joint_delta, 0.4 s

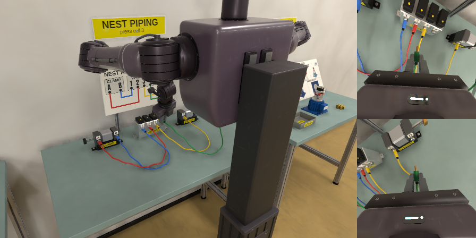R joints 98 72 -131 119 -36 -24 -35, 447 -280 149, 40 10 -91, -29 -93 -23, 12. L joints 84 21 -110 105 -58 -35 3, 463 6 151, 41 -12 -90, 20 -95 22, 12. Torso joints 901. Base. Camera -472 514 702, 75 -48 -46, -54 -84 1

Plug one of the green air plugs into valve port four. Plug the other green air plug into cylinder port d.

R353435579311612636292488 L445417453318670557293488 T501
